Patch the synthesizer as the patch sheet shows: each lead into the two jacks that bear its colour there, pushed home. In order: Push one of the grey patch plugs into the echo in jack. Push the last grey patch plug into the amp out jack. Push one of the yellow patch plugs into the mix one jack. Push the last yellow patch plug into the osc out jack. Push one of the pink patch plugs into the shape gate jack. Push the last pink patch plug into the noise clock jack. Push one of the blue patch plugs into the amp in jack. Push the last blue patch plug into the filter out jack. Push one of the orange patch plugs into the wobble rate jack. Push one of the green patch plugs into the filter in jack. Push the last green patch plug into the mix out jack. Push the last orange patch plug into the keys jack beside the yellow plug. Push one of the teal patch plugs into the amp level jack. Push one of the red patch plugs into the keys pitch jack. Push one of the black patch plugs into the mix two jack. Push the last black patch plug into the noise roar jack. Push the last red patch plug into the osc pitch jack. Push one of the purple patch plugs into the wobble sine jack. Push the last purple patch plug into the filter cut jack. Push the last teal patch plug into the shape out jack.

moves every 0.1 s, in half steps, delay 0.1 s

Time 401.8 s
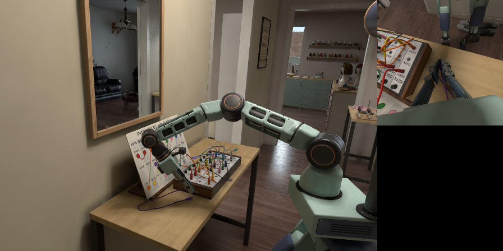C516 R506638505555583505508501400011e549547510

R530434518497516535500
R534438522497516535500
R538440525499514536500
R540442530502514535500e622414510
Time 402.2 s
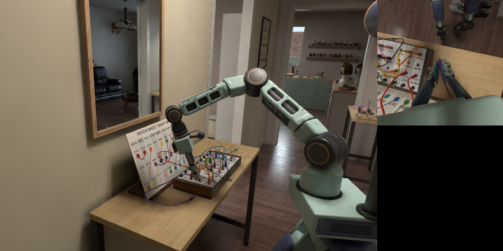C516 R514625509530595499497500400011e574524517

R540444535502514533500e620428501
R539450543502516533500
R537456548502516533500
R532464555504516534500
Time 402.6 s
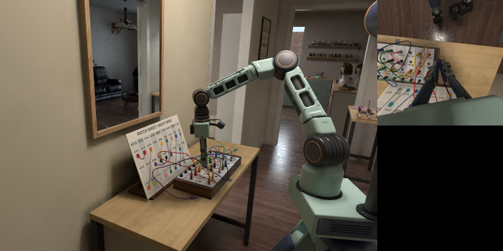C516 R522614518504600499485500401011e600509515

R532470562506516534500
R527484564508516535500
R522494566509516533500e575484477
R518504569511516534500e565492486
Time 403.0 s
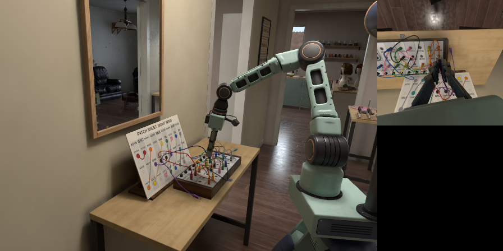C516 R528610532478597506473500404011e619502508

R517514568511516534500
R513524561513514533500
R510532553514514531500
R507534537513512527500
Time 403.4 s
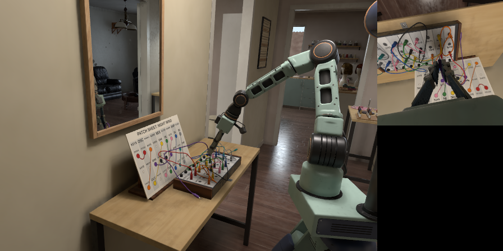C516 R530615545456588518463500407011e627501506

R504532523512508520500
R501532513511506517500
R500532511509506516500
R500534511509506514500
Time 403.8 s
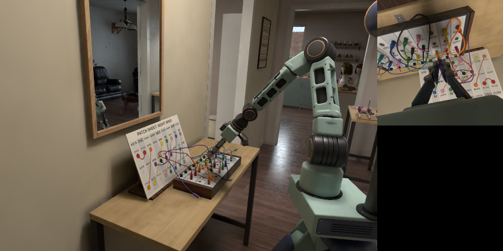C516 R531622549445579526458501409011e616498501

R499538513509506514500e429506501
R502546511509506510500e449520526
R505554508e460528538
R503546503502502501500e468526533
